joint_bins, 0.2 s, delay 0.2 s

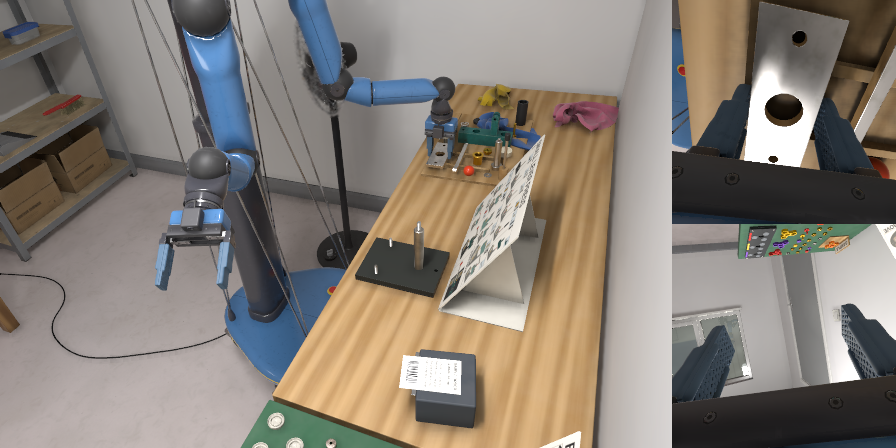R joints 63 -6 131 -8 -61 7, 279 -656 1138, 31 -85 -42, 94 34 0, 94. L joints 23 5 83 0 -89 -113, 432 369 815, -1 0 -100, 100 0 -1, 56. Torso joints 779. Base. Camera 802 -1102 1717, -37 70 -61, 91 40 -10

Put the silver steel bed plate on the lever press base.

128 128 128 129 128 128 255 120 123 146 128 115 136 124 128 128 128 128
